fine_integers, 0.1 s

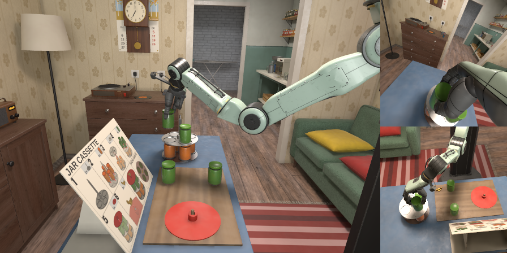R 699 -403 239, 25 -4 -97, -18 -98 -1, 49, tips 20 21 148, 31 90 150, 7 90 149, -13 51 68. Base. Camera 599 692 563, 0 -94 -33, -100 -1 2
69922,-40275,23933,30901,-2802,3991,4925,1958,2147,14848,3080,8955,14979,732,9009,14936,-1331,5100,6776,0,0,0

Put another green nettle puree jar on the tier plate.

69743,-45182,23027,30374,-4750,3954,3441,2232,5582,13926,2898,7182,14591,715,7346,14438,-1329,5104,6768,16,0,1
